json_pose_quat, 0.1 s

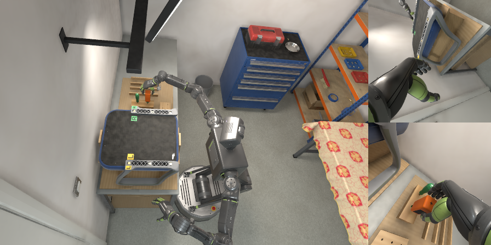R 473 -643 972, -1 0 -100, 99 -14 -1, 57, tips 15 11 124, 21 83 126, 4 83 125, -12 84 122, -27 85 109. L 488 303 1105, 58 0 -81, 2 100 1, 73, tips 15 -3 125, 21 -91 126, 4 -91 125, -13 -91 122, -27 -92 108. Base. Camera 567 560 2486, -19 -50 -84, -98 15 13
{"right": {"position": [0.473, -0.643, 0.972], "rotation": [0.001, -0.754, -0.656, 0.003], "gripper": 0.057, "thumb": [0.015, 0.011, 0.124], "index": [0.021, 0.083, 0.126], "middle": [0.004, 0.083, 0.125], "ring": [-0.012, 0.084, 0.122], "little": [-0.027, 0.085, 0.109]}, "left": {"position": [0.488, 0.303, 1.105], "rotation": [0.306, 0.011, 0.952, 0.004], "gripper": 0.073, "thumb": [0.015, -0.003, 0.125], "index": [0.021, -0.091, 0.126], "middle": [0.004, -0.091, 0.125], "ring": [-0.013, -0.091, 0.122], "little": [-0.027, -0.092, 0.108]}, "base": [0.000, 0.000, 0.000]}

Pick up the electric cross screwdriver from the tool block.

{"right": {"position": [0.474, -0.643, 0.957], "gripper": 0.046, "thumb": [0.015, 0.015, 0.124], "index": [0.021, 0.081, 0.126], "middle": [0.004, 0.081, 0.125], "ring": [-0.012, 0.082, 0.122]}, "left": {"position": [0.488, 0.303, 1.104], "thumb": [0.015, -0.002, 0.125], "ring": [-0.013, -0.091, 0.121]}}
